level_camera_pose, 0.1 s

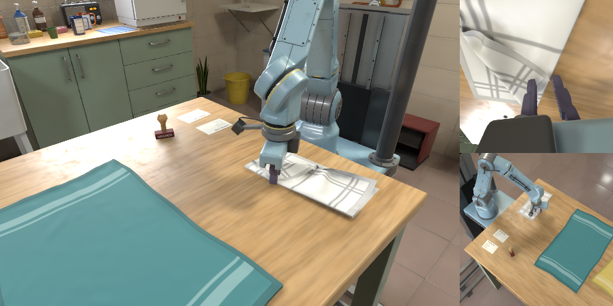R 93 398 582, 1 100 1, -31 1 -95, 24. Base. Camera 415, -1 52 86, 100 2 0
R523599396501600501469501405024 B500500500

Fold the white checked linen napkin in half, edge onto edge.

R523599393502600505468505406017
